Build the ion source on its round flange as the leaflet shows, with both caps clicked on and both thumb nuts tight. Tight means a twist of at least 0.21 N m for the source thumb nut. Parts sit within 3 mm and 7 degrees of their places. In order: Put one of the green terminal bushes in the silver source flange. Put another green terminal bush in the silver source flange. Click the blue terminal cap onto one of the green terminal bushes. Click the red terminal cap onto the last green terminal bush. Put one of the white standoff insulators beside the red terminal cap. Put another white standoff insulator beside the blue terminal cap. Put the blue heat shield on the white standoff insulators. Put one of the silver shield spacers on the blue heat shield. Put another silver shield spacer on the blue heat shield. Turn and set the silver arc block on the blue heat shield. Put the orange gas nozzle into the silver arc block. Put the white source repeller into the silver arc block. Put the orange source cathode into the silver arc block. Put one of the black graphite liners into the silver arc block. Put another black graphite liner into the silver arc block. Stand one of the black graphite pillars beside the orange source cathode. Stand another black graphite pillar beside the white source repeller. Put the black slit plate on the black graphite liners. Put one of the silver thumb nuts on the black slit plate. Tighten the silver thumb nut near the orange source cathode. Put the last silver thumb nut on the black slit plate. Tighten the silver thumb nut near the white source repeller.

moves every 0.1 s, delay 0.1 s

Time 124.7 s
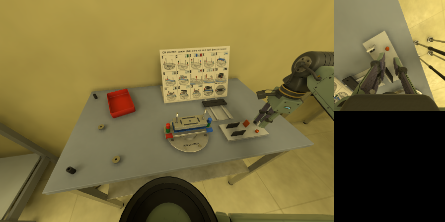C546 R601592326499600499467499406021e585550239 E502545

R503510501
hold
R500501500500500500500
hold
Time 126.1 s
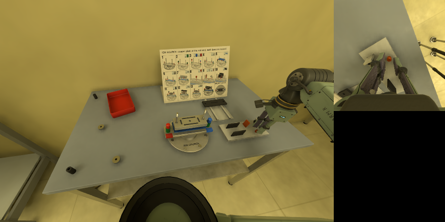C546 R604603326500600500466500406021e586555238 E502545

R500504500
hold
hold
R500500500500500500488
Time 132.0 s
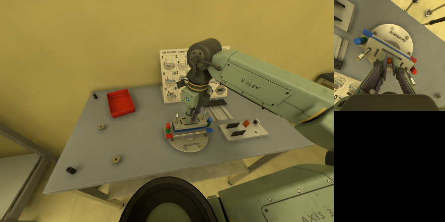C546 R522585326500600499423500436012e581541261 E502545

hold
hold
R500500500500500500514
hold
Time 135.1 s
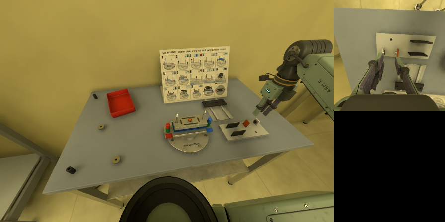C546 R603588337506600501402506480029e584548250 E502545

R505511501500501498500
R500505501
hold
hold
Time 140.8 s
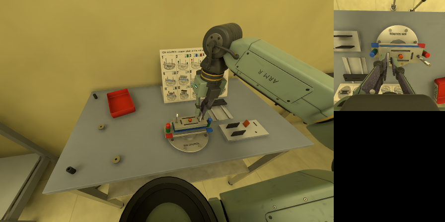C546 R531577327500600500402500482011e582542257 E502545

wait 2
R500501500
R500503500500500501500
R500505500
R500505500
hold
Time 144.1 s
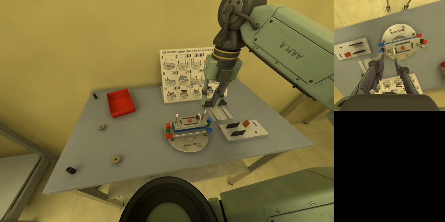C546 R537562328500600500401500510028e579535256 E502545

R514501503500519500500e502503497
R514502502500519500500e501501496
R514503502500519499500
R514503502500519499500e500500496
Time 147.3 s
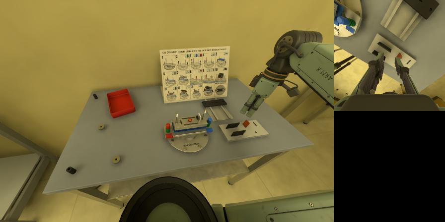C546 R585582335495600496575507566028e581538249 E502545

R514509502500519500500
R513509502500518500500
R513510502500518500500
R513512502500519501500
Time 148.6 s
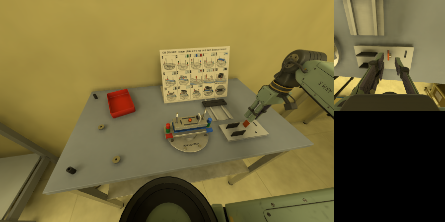C546 R597594336492600499598508517028e582541249 E502545

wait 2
R500505500
R499511500e503508499
R499516499
R499517499
R499514500
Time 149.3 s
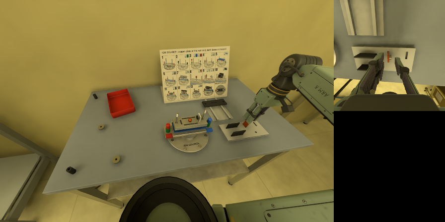C546 R597598336492600499598508517028e583544249 E502545

R499509500
R499504500
hold
hold
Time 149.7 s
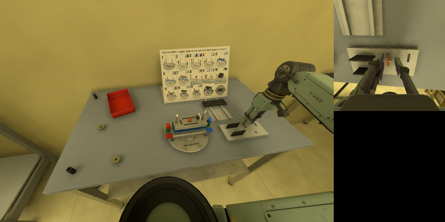C546 R597602336492600499598508517028e584545248 E502545

R500500500500500500480
hold
hold
hold
hold
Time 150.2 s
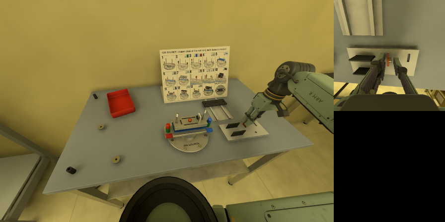C546 R597602336492600499598508517017e584545248 E502545

hold
hold
R500500500500500500496
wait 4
R500490500
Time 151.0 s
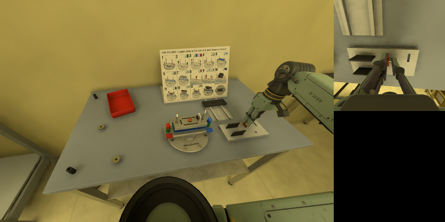C546 R597602336492600499598508517011e584545248 E502545

R499480500500498500500
R496474500500492499500
R493475499500485499500
R492481499500482500500
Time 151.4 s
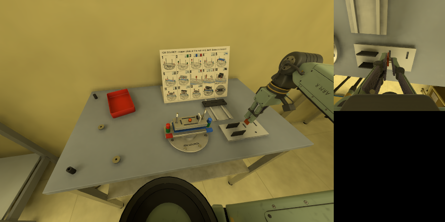C546 R595594336493600498597507525011e582542249 E502545

R491486499500481500500
R491490499500481500500
R491491498500480500500
R492493498500481500500
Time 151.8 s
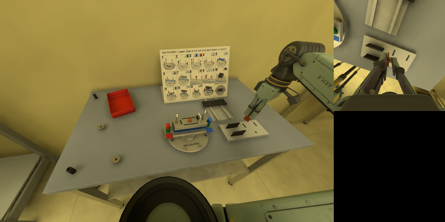C546 R592588335494600497585507552011e582540249 E502545

R491493499500481500500
R491493499500481500500
R491493499500481500500
R492493498500481500500
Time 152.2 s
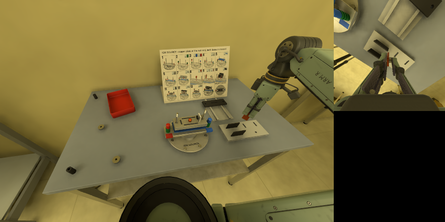C546 R588584335495600495566507574011e581540249 E502545

R492494498500481500500
R491494499500481500500e501503501
R491494499500482500500e501504502
R491494499500481500500
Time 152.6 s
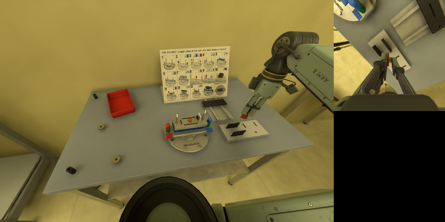C546 R584582334497600494542507590011e581540249 E502545

R491494499500481500500
R491494499500481500500
R491494499500481500500
R491494498500481500500
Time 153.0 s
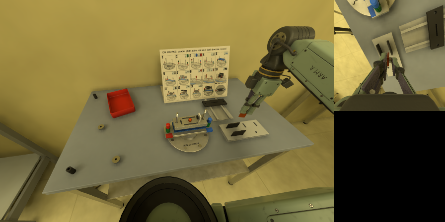C546 R580579334499600494515507599011e582540250 E502545

R491494498500481500500
R492494499500481500500
R492495500500481500500
R491495499501481500500
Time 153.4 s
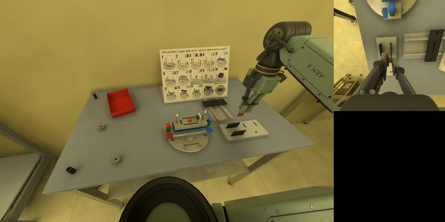C546 R576576333501600494486506599011e582540250 E502545

R491494498501481500500
R491494498500481501500
R491495499500481501500e496490498
R491495500500481500500e496488497
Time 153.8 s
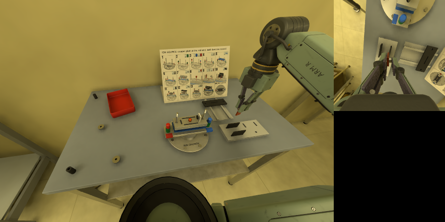C546 R572574332502600495458505590011e582541250 E502545

R491494499500481500500
R492494499500481500500
R492495498500481500500
R491494498500481501500
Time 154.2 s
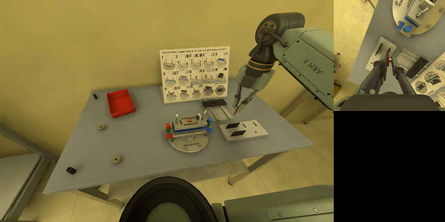C546 R569572332504600496433506574011e581539250 E502545

R491494499500481501500
R491494499500481500500e499499500
R491495499500481500500e496490496
R491494499500481500500e496491496
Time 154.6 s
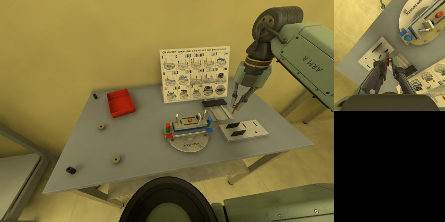C546 R565569331504600497415505552011e581539250 E502545

R491494499500481501500
R491495499500481501500
R491494499500481500500
R491494499500481500500
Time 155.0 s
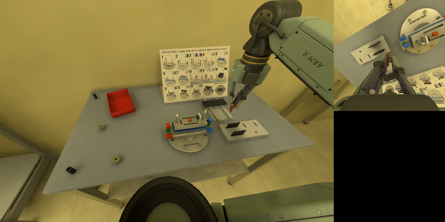C546 R561567331504600498403504525011e580538250 E502545

R491494499500481500500e499497500
R492495499500481501500e497492496
R492494498500482501500e498494497
R491495498500482501500e500500501
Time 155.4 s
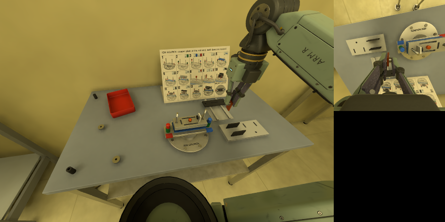C546 R557564330504600500400504496011e580537250 E502545

R491495499500481500500
R491495499500481500500
R491494499500481500500e499499502
R491494499500481500500e499497501
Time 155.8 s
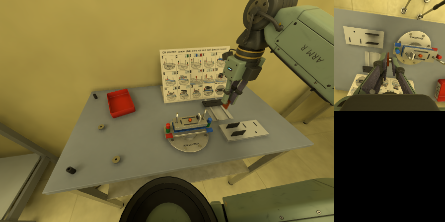C546 R553562330503600501405504468011e580537252 E502545

R492494499500482500500e498494499
R495497499500489501500e498495498
hold
R500500500500500500500
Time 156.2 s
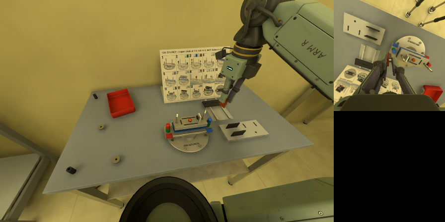C546 R550560329503600502414503449011e579535251 E502545

hold
R499499500500498500500
R496497500500492500500
R493496500500485500500
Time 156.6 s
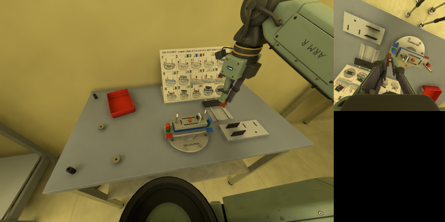C546 R550560329503600502415503447011e579535251 E502545

R491495499500481500500e500501504
R491495498500481500500e499498502
R491494498500481500500e499499504
R491495499499481500500e500501506
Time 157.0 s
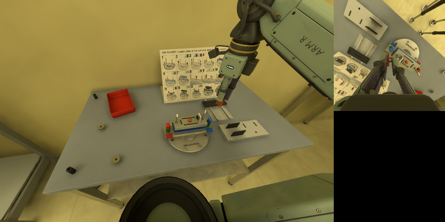C546 R546558329502600503433504426011e579536253 E502545

R492496499499481501500e499499504
R491496499500481501500e499500504
R491496499500481500500e499499503
R491498499500481500500e499499503
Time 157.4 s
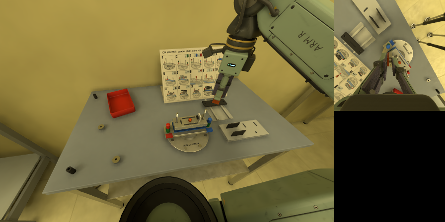C546 R542556328501600503458503410011e579536255 E502545

R491499498500481500500e499498502
R491500498500481500500e500500502
R491500499500481500500e499498502
R492500499499481500500e499499503
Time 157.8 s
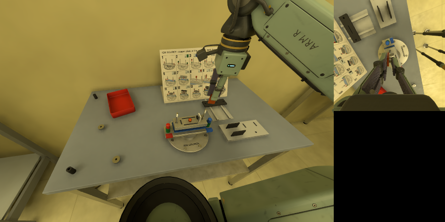C546 R538556328501600503485503401011e579535256 E502545

R491500499499481500500e499498503
R491499499500481500500e499499503
R491499499500481500500e500503506
R491500499500481500500e500501503
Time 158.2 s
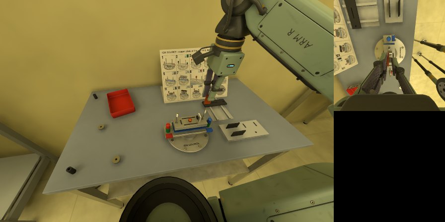C546 R534555327500600502515502401011e578534258 E502545

R491500499500482500500e500500504
R491500498500482500500e499498503
R491501498499481500500e499500504
R491501499499481500500e500503506
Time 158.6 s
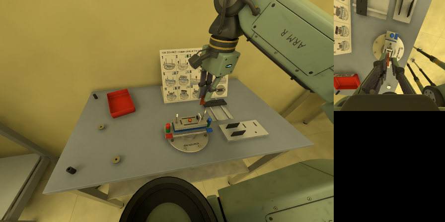C546 R530556327500600502542502409011e578535259 E502545

R491502499500480500500e498497502
R492502499500481500500e498495499
R492502498500481500500e500502505
R491503499500481500500e502508510
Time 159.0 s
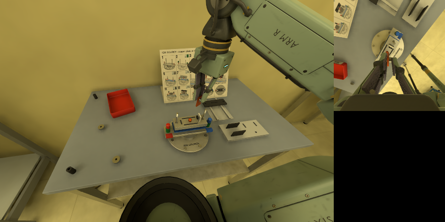C546 R527557326499600501567501425011e577534261 E502545

R491503499500481500500e500504508
R491503498500482500500e498496500
R491504498500481500500e498497501
R492504499500481500500
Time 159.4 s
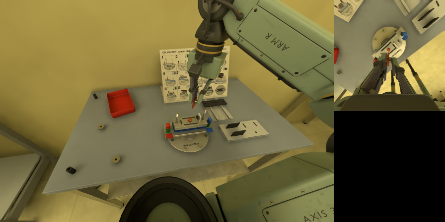C546 R523558325500600501585501447011e577535263 E502545

R491504499500481500500
R491504499499481500500e499501506
R492505499499481500500e497494500
R491505498500481500500e499500503
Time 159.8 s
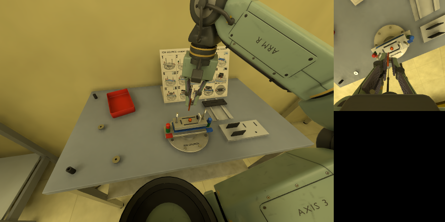C546 R519560325500600500597500475011e577536266 E502545

R491506499501481500500e501508510
R491508499500482500500e500503505
R491513499500482500500e499498500
R492519498500483500500e502506502
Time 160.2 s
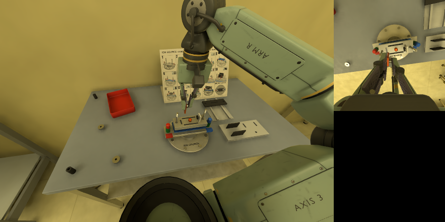C546 R515563324500600500600500503011e577537268 E502545

R496527499500489500500e506514502
R499531500
R500522500
R500512500
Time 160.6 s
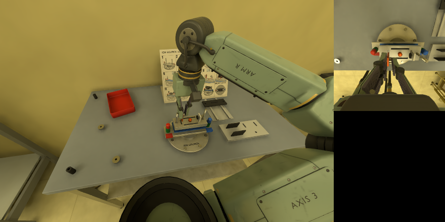C546 R513575324500600499599500516011e579541269 E502545

hold
hold
hold
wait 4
R500501500501499500500
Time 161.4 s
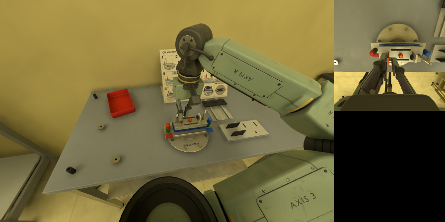C546 R513577324500600500599500516011e579543269 E502545

R500502500
R500504500
R500505500
hold
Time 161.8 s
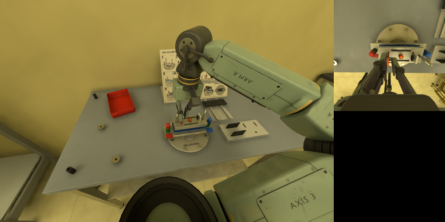C546 R513578324500600501599500517011e580544269 E502545

hold
hold
R500504500
R500507500
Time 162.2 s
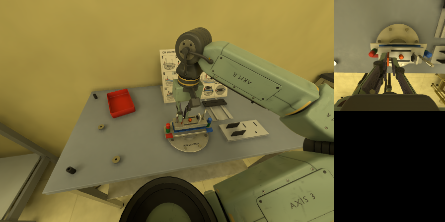C546 R513579324500600501599500517011e580544269 E502545

R500506500
R500503500
hold
hold
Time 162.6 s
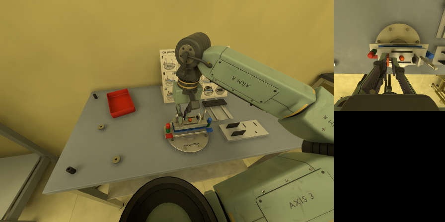C546 R513581324500600501599500517011e580546269 E502545

hold
R500500500500500500510
R500500500500500500505
hold
hold
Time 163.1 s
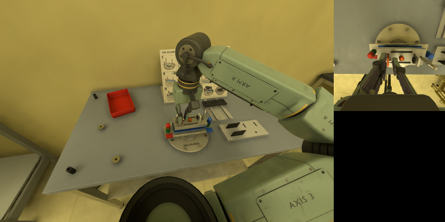C546 R513581324500600501599500517016e580546269 E502545

hold
hold
R499490499
R499478499
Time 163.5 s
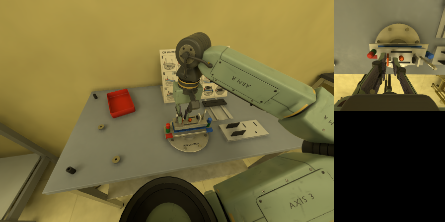C546 R513581324500600500599500517016e580546269 E502545

R500462499e493480499
R503454499500503500506e491476497
R513465499500510500500e495482490
R524482499500516500500e501492482
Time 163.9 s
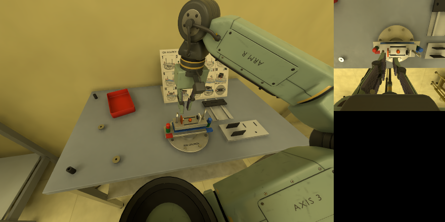C546 R514564324500600501599500513019e578538269 E502545

R529493499500519500500e504497478
R529498499500519500500e504498477
R528501500500519500500
R529502500500519499500
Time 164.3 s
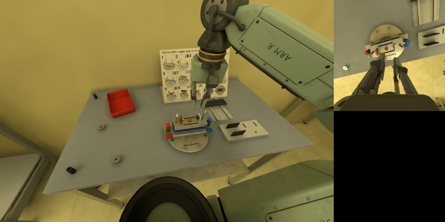C546 R527562324500600501599501485022e579536260 E502545

R528502499499519499500
R528502499499520500500
R529503499500519500500
R529504499500519500500e500498481
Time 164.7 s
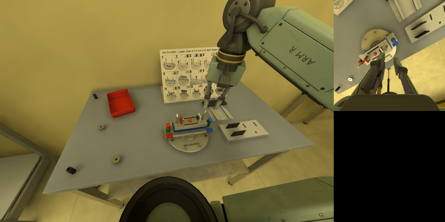C546 R539563323500600500590500457022e580536252 E502545

R529508499500519500500
R528512499500519499500
R528516499500519499500
R528519499500519500500
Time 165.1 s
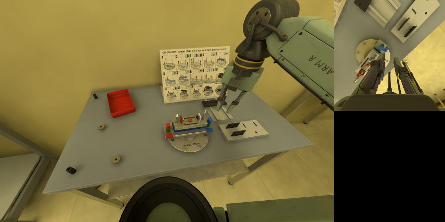C546 R551567323500600500574500433022e580537244 E502545

R528521499500519500500
R528521499500519500500
R528521499500519499500e501505487
R528521499500519499500e500503488
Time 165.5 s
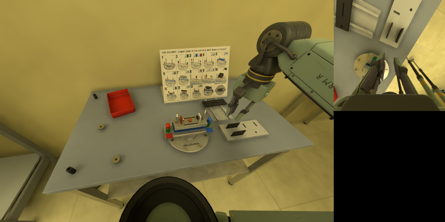C546 R564576323499600500552500415022e582540238 E502545

R528522499500519500500
R527525499501519500500
R523527499501516499500
R517525500500511499500
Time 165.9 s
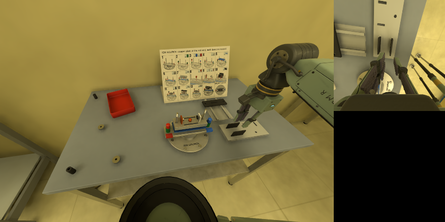C546 R576587322500600500526500403022e582543234 E502545

R510518500500506500500
R503510500
hold
hold
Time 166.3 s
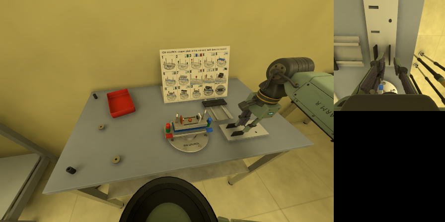C546 R579593322500600500518500402022e583547233 E502545

hold
hold
R500500500
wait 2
R500505500500501500500
R500511500
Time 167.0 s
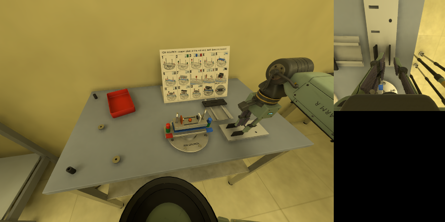C546 R579594322500600500518500402022e583547233 E502545

R500516499
R500518499
R501515500
R500510500
